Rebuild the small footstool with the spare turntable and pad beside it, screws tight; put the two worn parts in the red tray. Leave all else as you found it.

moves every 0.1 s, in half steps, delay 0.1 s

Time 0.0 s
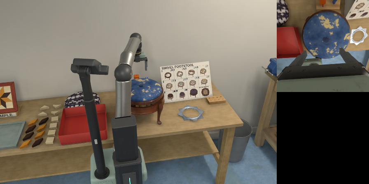C533 R486708642500600500599500516110e471665554

hold
R504508502
R508522505500500500460
R515540509500500500460
R521558512500500500479
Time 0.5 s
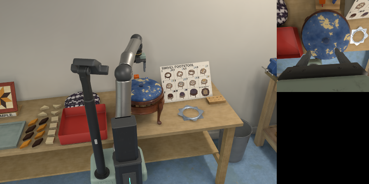C533 R488711643500600500599500517070e471665555

R523568512
R519570511
R513558507
R506542504
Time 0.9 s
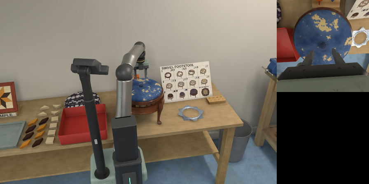C533 R492726645500600500599500517059e472666557

R502524502
hold
hold
R500502498
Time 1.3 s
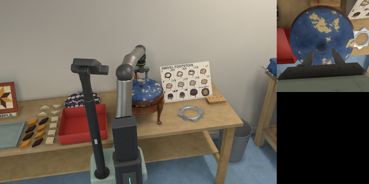C533 R493730646500600500599500517059e473666558

R498516496
R496532494
R496538496
R498534498
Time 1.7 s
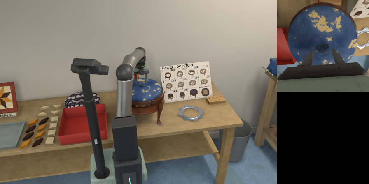C533 R492735645500600500599500517059e472666557

R500520500
R500506500
hold
R500500500500500500460
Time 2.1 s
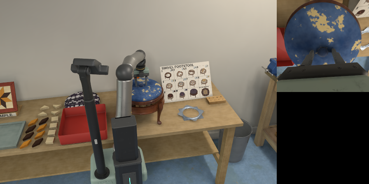C533 R492739645500600500599500517059e473666557

R500500500500500500460
R500500500500500500460
R500500500500500500490
R500500500500500500490
R500500500500500500490
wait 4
R500480500
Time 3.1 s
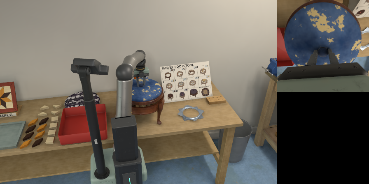C533 R492739645500600500599500517035e472666557

R496458498
R477446494
R455446485
R426458478500500500500
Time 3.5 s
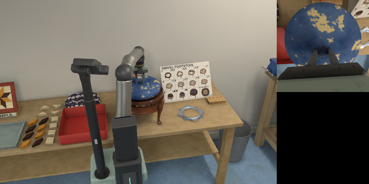C533 R489731644500600500599500516035e472666556

R407474471
R397488470
R395492470
R395496470
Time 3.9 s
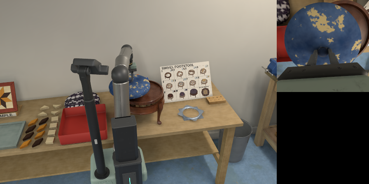C533 R468726638500600500599500516035e467664548

R397498468
R397500468
R395502468
R395504470
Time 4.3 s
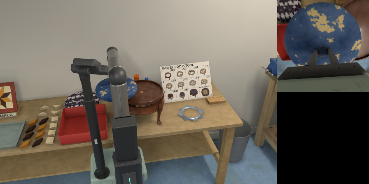C533 R445726631500600500599500516035e464663543

R397508470
R399516470
R401526470
R406540471
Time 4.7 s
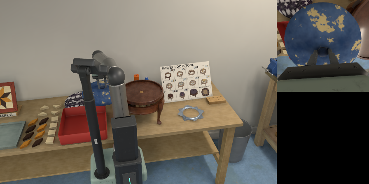C533 R423729624500600500599500516035e462663542

R412552475
R418562476
R422568476
R426572478
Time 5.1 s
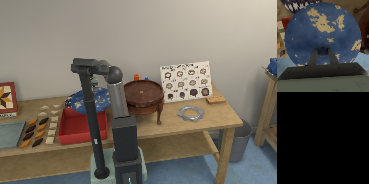C533 R403742618500600500599500516035e458664547

R430576479
R438580481
R449580484
R467568491
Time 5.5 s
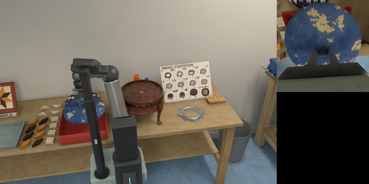C533 R389760614500600500599500516035e452667557

R486548497
R498522498
R500504500
hold
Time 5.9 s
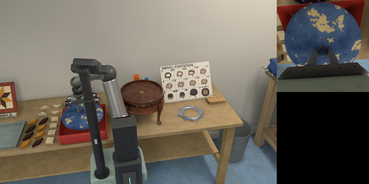C533 R385769613500600500599500516035e448669562

hold
R500516500
R500538500
R500556502
R502562500e489518535
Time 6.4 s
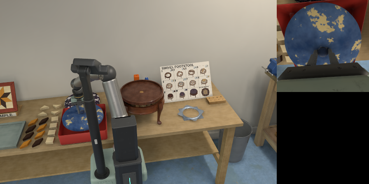C533 R385773613500600500599500516035e447670564

R500566500
R500564500
R500550500
R502532500
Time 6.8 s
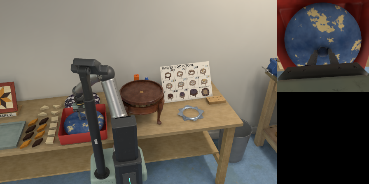C533 R385788613500600500599500516035e444674571

R500514500
hold
hold
R500504500500500500523
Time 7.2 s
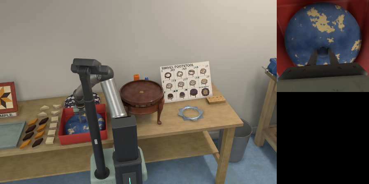C533 R385792613500600500599500516035e442676574

hold
hold
hold
R500488500
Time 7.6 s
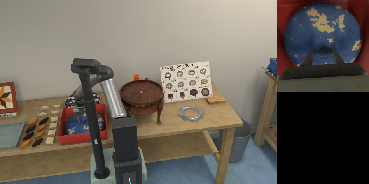C533 R385793613500600500599500516058e442676574

R500466500
R500440502
R499418508
R497404516500500500473
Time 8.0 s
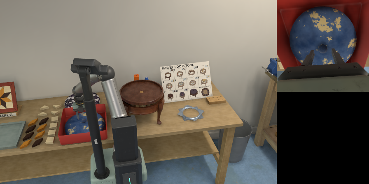C533 R385783614500600500599500516058e444673570

R496398524
R494398531
R495398537
R493400539
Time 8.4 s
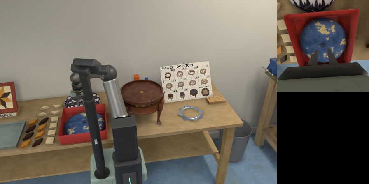C533 R384761619499600500599500517031e448670564

R493402539
R494416533
R498438524
R497462514
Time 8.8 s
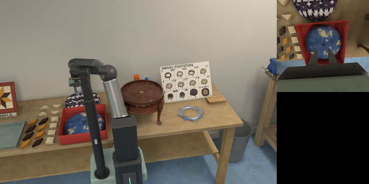C533 R383741627499600500599501516031e449670565

R498486506
hold
hold
hold
B500498500
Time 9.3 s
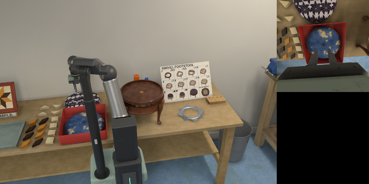C533 R383738628500600500599500516031e448671566

B500492500
B500483500
B499474500
B499465500
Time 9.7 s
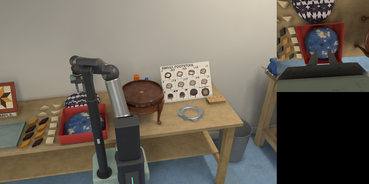C533 R388738629500600500599500516031e452671566

B500458500
B499451501
B498445501
B499440500
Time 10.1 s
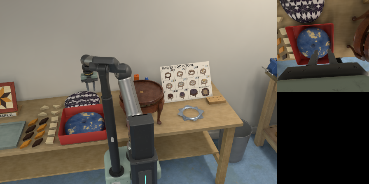C533 R407738631500600500599500517031e469671569

B499437500
B498434500
B499432501
B499431501
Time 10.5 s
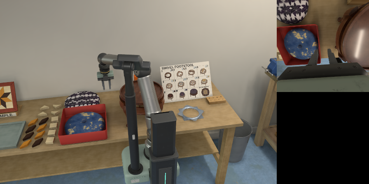C533 R435738635500600500599500517031e496671572

B498431500
B498433500
B499436500
B499441500
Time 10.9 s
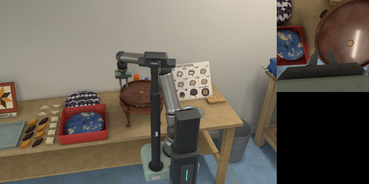C533 R465738640500600500599500517031e526671577

B498446501
B499451501
B500458500
B499466500
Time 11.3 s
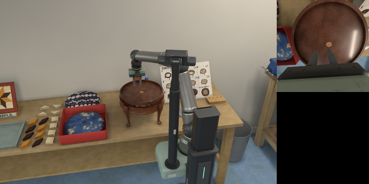C533 R488738643500600500599500517031e551671580

B499474500
B500482500
B500491500
hold
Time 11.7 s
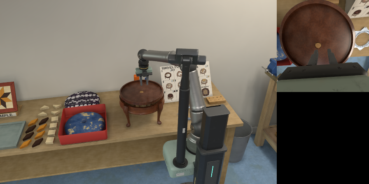C533 R498738645500600500599500517031e563671582

hold
hold
hold
R502500500500500502500
R516500497499502512500
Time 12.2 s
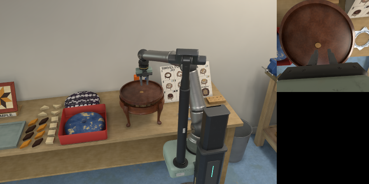C533 R498738644500600500599500517031e563671582

R534500493500504524500
R546498492500504532500
R548498492499506536500
R552498492499506538500
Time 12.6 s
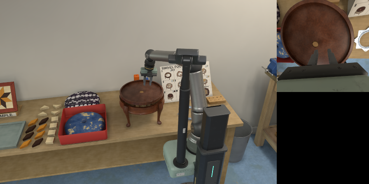C533 R504738643484599500598516515031e570667574

R554498492499506538500
R554500492499506538500
R554502494499506536500
R552500492499504536500
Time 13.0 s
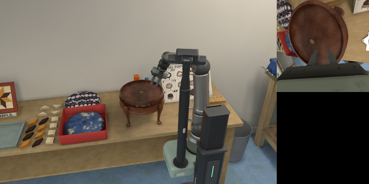C533 R515738642456590501590543510031e577663561

R550502492499504538500
R550508492499506538500
R548510494499506536500
R544514495499504536500
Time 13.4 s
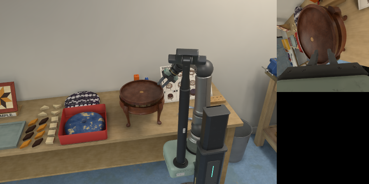C533 R527739640433574503574567506031e579662555

R542520495499504536500
R538524495499506536500
R534526495499506536500
R532528496499504538500
